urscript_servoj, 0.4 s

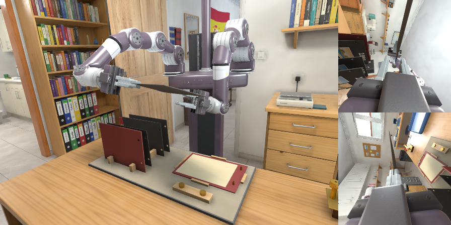R joints 30 63 12 51 -105 -97 123, 585 -242 325, 27 95 -14, 28 -22 -93, 1. L joints -26 51 49 79 -23 -108 87, 473 -106 248, 61 -72 33, -25 22 94, 30. Torso joints 779. Base. Camera 1210 -30 415, -94 -16 -29, -15 99 -6
servoj([0.5229, 1.1038, 0.2017, 0.8927, -1.8323, -1.6890, 2.1513]) # right
rq_move(252) # right
servoj([-0.4602, 0.8842, 0.8556, 1.3808, -0.4052, -1.8825, 1.5255]) # left
rq_move(173) # left
set_torso([0.779])
set_base([0.000, 0.000, 0.0000])

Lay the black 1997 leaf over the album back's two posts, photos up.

servoj([0.5225, 1.1066, 0.2031, 0.8932, -1.8248, -1.6888, 2.1531]) # right
rq_move(254) # right
servoj([-0.4750, 0.8783, 0.8435, 1.3749, -0.3813, -1.8684, 1.5280]) # left
set_base([0.000, 0.000, 0.0003])
